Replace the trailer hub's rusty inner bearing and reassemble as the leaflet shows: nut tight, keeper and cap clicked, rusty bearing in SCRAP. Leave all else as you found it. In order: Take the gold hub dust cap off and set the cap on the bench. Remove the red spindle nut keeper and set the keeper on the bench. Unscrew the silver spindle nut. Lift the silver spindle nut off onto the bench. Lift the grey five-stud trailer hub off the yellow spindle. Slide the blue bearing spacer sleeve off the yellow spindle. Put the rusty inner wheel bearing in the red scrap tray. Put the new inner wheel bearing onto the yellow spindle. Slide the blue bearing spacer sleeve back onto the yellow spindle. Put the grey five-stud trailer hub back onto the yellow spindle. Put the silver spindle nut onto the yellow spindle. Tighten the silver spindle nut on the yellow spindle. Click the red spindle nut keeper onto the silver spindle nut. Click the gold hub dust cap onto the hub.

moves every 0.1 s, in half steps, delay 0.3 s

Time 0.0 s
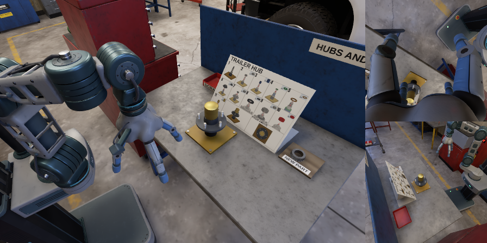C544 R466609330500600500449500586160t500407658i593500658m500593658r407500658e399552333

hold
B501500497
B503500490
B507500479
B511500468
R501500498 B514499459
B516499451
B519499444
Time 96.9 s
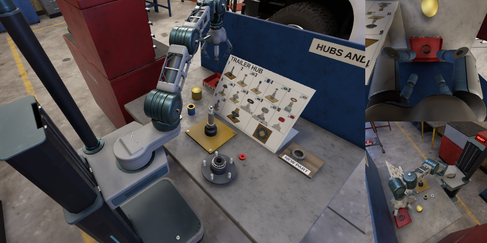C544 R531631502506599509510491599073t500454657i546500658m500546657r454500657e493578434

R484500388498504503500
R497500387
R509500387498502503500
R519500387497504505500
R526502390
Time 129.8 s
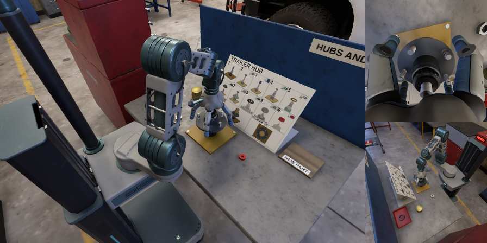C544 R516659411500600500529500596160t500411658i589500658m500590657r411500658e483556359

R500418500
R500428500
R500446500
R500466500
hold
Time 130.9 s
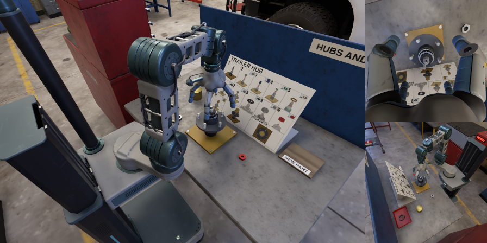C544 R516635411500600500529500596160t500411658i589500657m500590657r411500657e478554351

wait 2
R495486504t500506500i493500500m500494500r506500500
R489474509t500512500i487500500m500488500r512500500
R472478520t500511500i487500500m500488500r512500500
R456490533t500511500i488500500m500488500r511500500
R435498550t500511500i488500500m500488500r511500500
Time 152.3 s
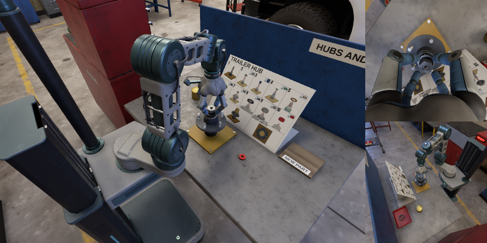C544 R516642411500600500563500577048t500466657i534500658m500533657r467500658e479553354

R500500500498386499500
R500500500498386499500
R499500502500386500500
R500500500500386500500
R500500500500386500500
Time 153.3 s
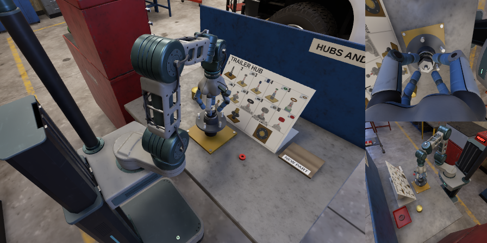C544 R516642411499600500402499518048t500466657i534500658m500533657r467500658e479553354

R500500500500432500500
R498500499500472500500
hold
hold
hold
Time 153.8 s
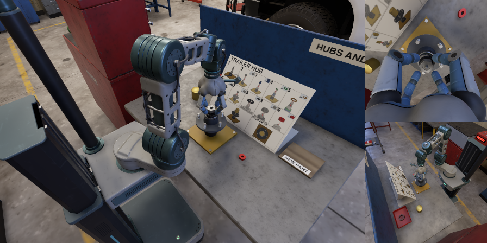C544 R516642411500600500425500434048t500466657i534500658m500533657r467500658e479553354

hold
hold
R502502501
hold
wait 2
Rt500505501i494500500m500495501r506500500
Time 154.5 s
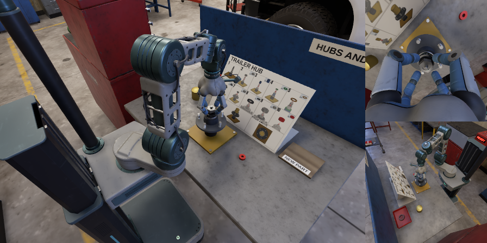C544 R516642411500600500426500432048t500466657i534500658m500533657r467500658e479553354

R500500500500502500500t500511501i488500500m500489501r512500500
Rt500511500i487500500m500489500r512500500
Ri494500499m500493499r506500499
R500500500500502500500t500503498i492500496m500494497r508500496
R500500500500510500500t500509494i481500489m500483490r519500489
R500500500500546500500t500516490i471500483m500474484r529500483e501506496
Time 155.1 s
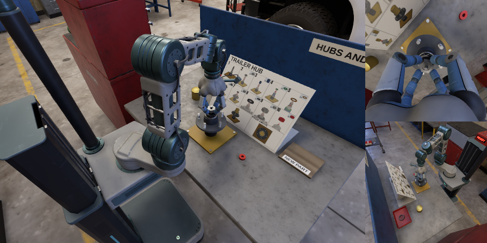C544 R517642411500600500426500433031t500475658i527500659m500525658r474500658e479553354

R500498500500584500500t500516491i471500483m500474485
R500496500501606498500
R500496500500612500500i472500484m500475486
R500496500500614500500
R500496500500616500500
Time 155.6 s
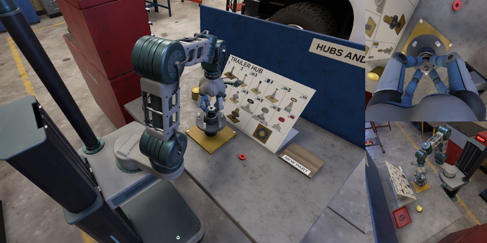C544 R517643411500600500409500459026t500477656i525500657m500523656r476500657e480554354

R500496500500616500500
R498496499500614500500
R497496501500614500500
R497496501500614500500
R499496502500614500500
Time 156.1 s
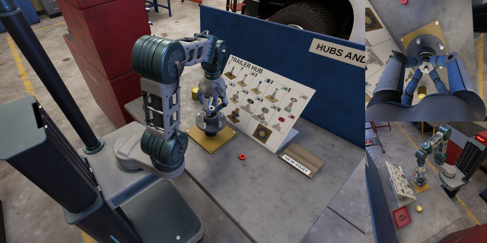C544 R517643411500600500418500557026t500477656i525500657m500523656r476500657e479554354

R499496502500614500500
R499496502500614500500
R499496502500614500500
R499496502500614500500
R499496502502614501500e503504495
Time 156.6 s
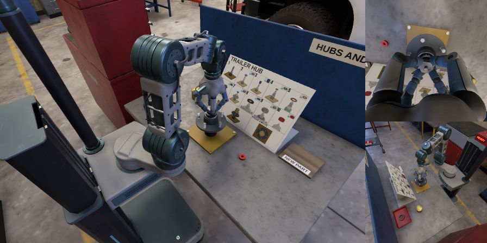C544 R517643411500600500507500600026t500477656i525500657m500523656r476500657e479554354

R499496502502614501500
R499496502502614501500
R499498502500614500500t500514493r528500484
R499496502500614500500
R499496502502614501500
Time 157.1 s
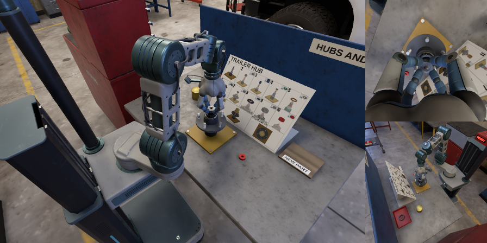C544 R517643411500600500589499545026t500478656i525500657m500523656r476500657e480554354

R499496502502614501500
R499496502500614500500
R499496502500614500500
R499496502500614500500
R499496502501614498500
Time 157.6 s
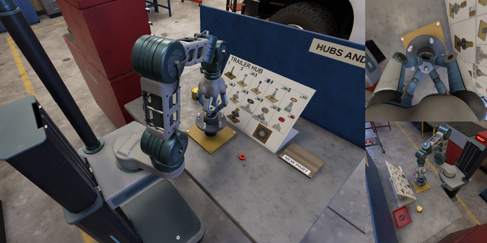C544 R517643411500600500584500446026t500477656i525500657m500523656r476500657e479554354

R500496500501616498500
R500496500502608501500
R500496500502568501500
R500496500500526500500
hold
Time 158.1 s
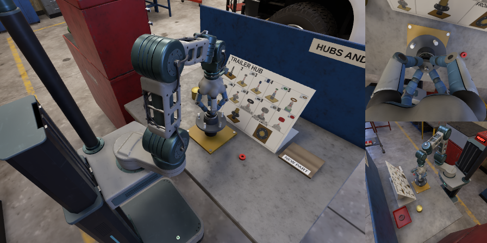C544 R516643411500600500497500400026t500477656i525500657m500523656r476500657e479553354

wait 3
R500494500
hold
hold
Rt500507497i485500493m500487494r515500493
Rt500499500i501500500m500499500r501500500
Rt500498500i502500500m500502500r498500500
R500494500500498500500t500496500i504500500m500504500r496500500
Rt500493500i506500499m500508499r493500499
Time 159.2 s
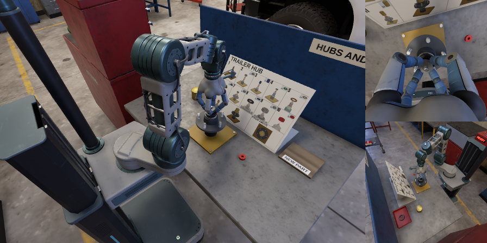C544 R517643411500600500467500406027t500477656i525500657m500523656r476500657e479553354

R500500500500490500500t500493501i506500500m500508500r493500500
R500500500500454500500t500495501i504500500r495500500
R498500499500416500500m500503501r498500500
R500500500500394500500
R500500500500388500500
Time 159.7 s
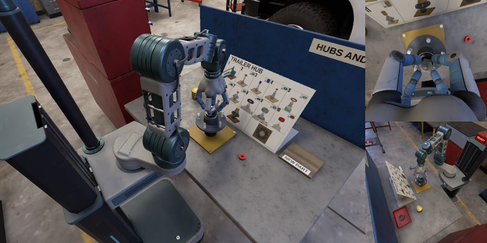C544 R517642411500600500470500405042t500470656i532500657m500531657r468500657e479553354

R500500500500386500500t500499500
R500500500500386500500
R500500500500386500500
R500500500500386500500
R500500500500386500500
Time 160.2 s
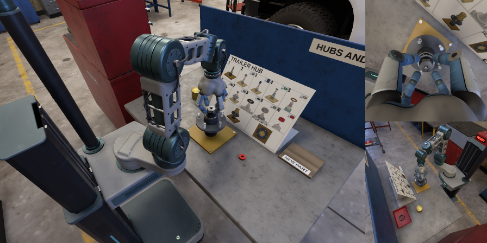C544 R517642411500600500556500417047t500467657i533500657m500534657r466500657e479553354

R500500500500386500500
R500500500500386500500
R500500500500386500500
R500500500500386500500
R500500500500386500500
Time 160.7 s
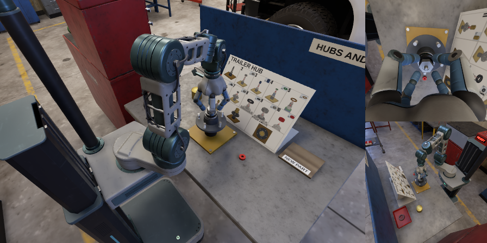C544 R517642411500600500600500506048t500467657i533500657m500534657r466500657e479553354

R500500500500386500500
R500500500500386500500
R499500502501386498500e501506496
R499500502501386498500
R498498499498386499500
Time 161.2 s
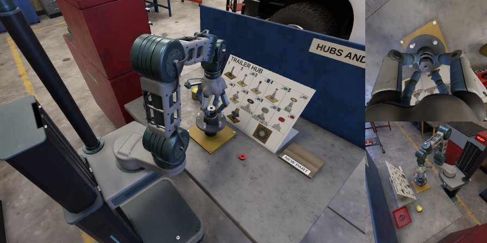C544 R517642411500600500546500589048t500467657i533500657m500534657r466500657e479553354

R500498500498386499500
R500500500500386500500
R501500498500386500500
R500500500500386500500
R499500502500386500500
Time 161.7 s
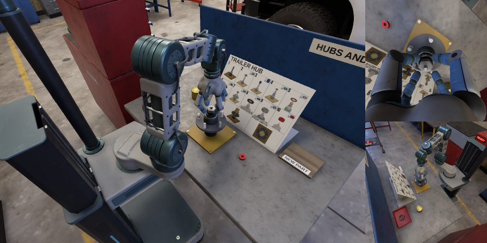C544 R516642411500600500447500585048t500467657i533500657m500534657r466500657e479554354

R500500500501386498500
R500500500501386498500
R500500500500386500500
R500500500498394499500
R500500500500432500500
